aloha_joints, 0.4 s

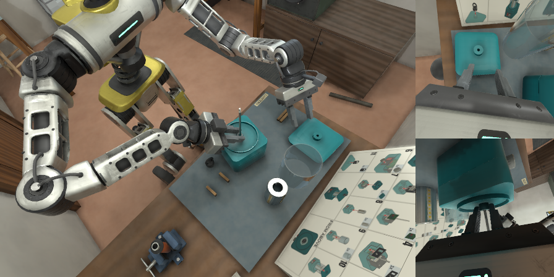R joints 80 44 -100 117 -137 34 44, 471 -23 123, 49 61 -62, -78 63 0, 21. L joints 39 16 -22 86 -148 82 -6, 601 146 86, 51 -27 -82, -48 -88 0, 47. Torso joints 402. Base. Camera 648 -292 707, -37 32 -87, 81 57 -14
[0.681, 0.271, -0.382, 1.496, -2.580, 1.424, -0.102, 0.43, 1.404, 0.774, -1.741, 2.035, -2.397, 0.586, 0.761, 0.19, 0.402, 0.000, 0.000, 0.000]

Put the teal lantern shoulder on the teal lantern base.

[0.681, 0.271, -0.381, 1.496, -2.580, 1.424, -0.102, 0.43, 1.403, 0.774, -1.741, 2.034, -2.397, 0.586, 0.761, 0.29, 0.402, 0.000, 0.000, 0.000]
